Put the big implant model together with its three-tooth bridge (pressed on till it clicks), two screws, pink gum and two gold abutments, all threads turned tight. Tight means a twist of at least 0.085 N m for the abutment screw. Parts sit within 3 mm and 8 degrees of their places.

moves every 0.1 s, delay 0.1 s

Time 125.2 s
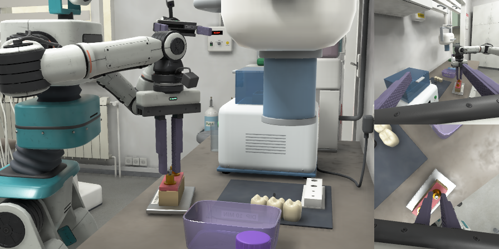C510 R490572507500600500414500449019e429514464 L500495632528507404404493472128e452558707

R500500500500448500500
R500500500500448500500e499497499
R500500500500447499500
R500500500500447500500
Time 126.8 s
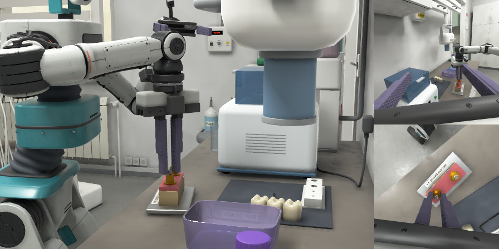C510 R490572507501600500582499557019e428514464 L500495632528507404404493472128e451558707

R500500500499448500500
R500500500499454500500
R500500500500463501500
R500500500500478500500
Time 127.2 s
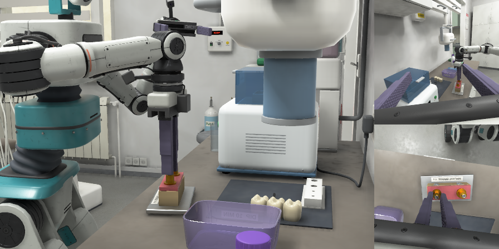C510 R490572507501600500520500598019e428513464 L500495632528507404404493472128e452558707

hold
hold
R500500500500500500481
hold
hold
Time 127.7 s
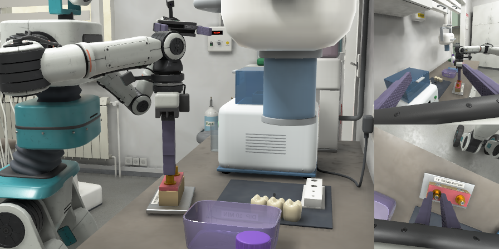C510 R490572507501600500500500600019e428513464 L500495632528507404404493472128e452558707

hold
hold
hold
R500500500500502500500
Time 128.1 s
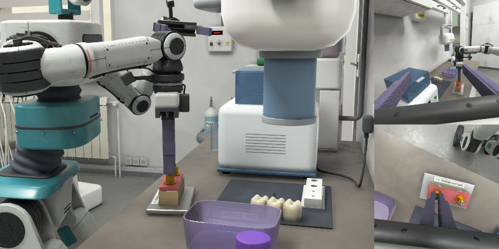C510 R490572507501600500500500600008e428513464 L500495632528507404404493472128e452558707

R500500500500514500500
R500500500500528500500
R500500500500540500500
R500500500500548500500
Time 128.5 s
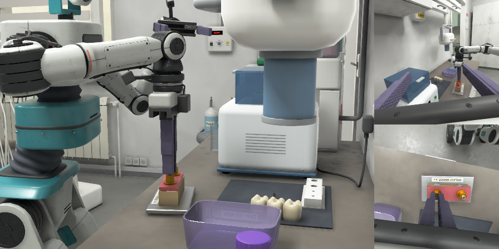C510 R490572507500600500530500595008e429514464 L500495632528507404404493472128e452558707

R500500500500551500500
R500500499500552500500
R500500499500552500500
R500500499500552500500e500498500
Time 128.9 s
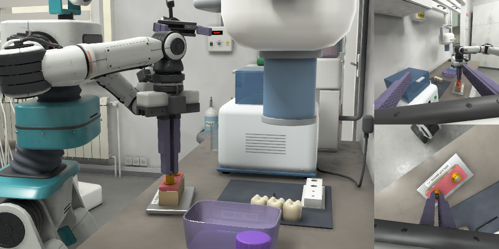C510 R490572507500600500589500546008e429514464 L500495632528507404404493472128e452558707

R500500499500553500500
R500500499500553500500
R500500499500552500500
R500500499500552500500
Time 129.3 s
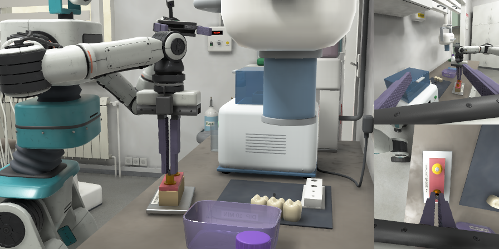C510 R490572507500600500595500468008e429514464 L500495632528507404404493472128e451558707

R500500499500552500500e499496499
R499500499499552500500
R499500499499552500500
R499500499500552500500
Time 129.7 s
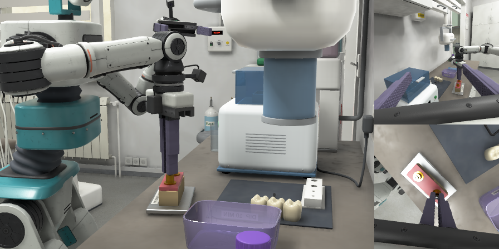C510 R490572507500600500543500410008e429513464 L501495632528507404404493472128e452558707

R499500499500553500500
R499500500500553500500
R499500500500552500500
R499500500500552500500
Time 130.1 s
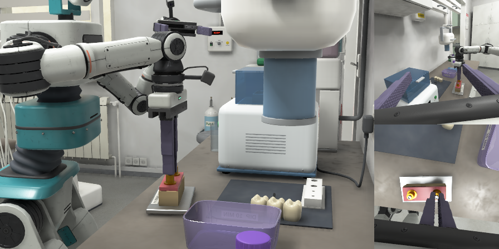C510 R490572507501600500465501406008e428514464 L501495632528507404404493472128e452558707

R499500500500552501500
R499500500500552501500
R499500500500552500500e500497500
R499500500500552500500
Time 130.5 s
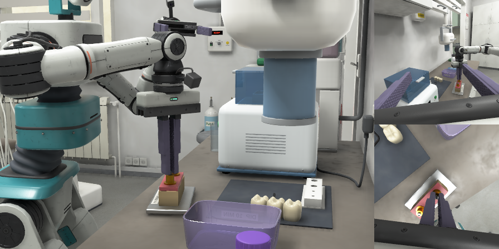C510 R490572507500600500408500460008e429514464 L501495632528507404404493472128e452558707

R499500500500552500500
R500500500500551500500
R500500500500545500500
R500500500500537500500
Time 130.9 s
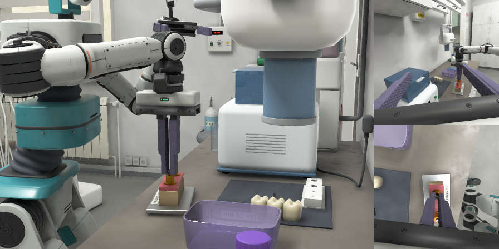C510 R490572507501600500407501536008e428514464 L500495632528507404404493472128e452558707

R500500500500522500500
R500500500500508500500
hold
hold
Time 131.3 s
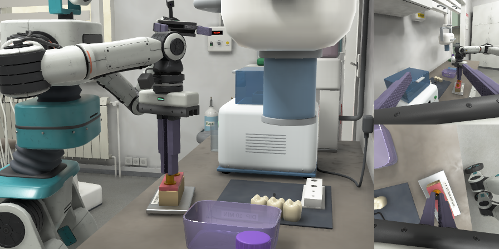C510 R490572507500600500420501560008e429514464 L500495632528507404404493472128e452558707

R500500500500500500511
hold
hold
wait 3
R500500500500493500500
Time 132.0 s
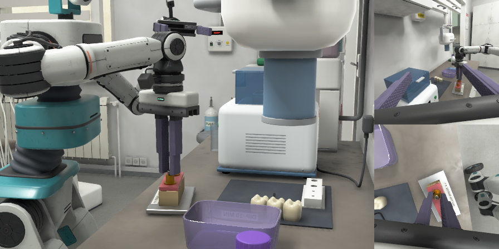C510 R490572507500600500420500561019e429514464 L500495632528507404404493472128e452558707

R500500500500479500500
R500500500500466500500
R500500500500455500500e500498500
R500500500500450500500
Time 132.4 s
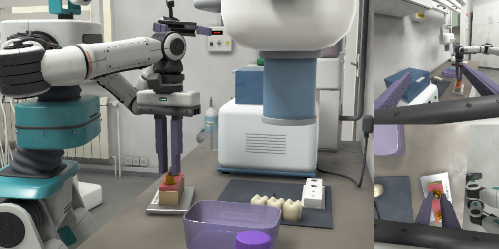C510 R490572507500600500406500534019e429514464 L500495632528507404404493472128e452558707

R500500500500448500500
R500500500500448501500
R500500500500448500500
R500500500500448500500
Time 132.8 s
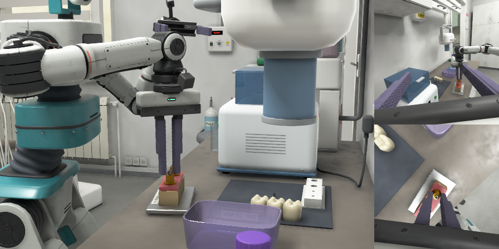C510 R490572507500600500409500458019e429514464 L500495632528507404404493472128e451558707

R500500500500448500500e499497499
R500500500500448500500
R500500500500448500500
R500500500500447500500
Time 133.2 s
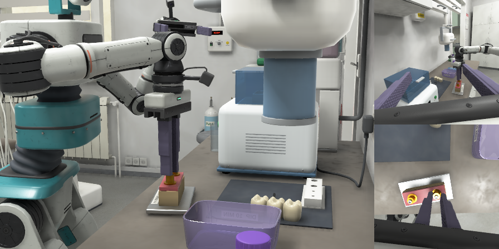C510 R490572507500600500467500406019e429513464 L500495632528507404404493472128e452558707

R500500500500447500500
R500500500500448500500
R500500500500448500500
R500500500500448500500
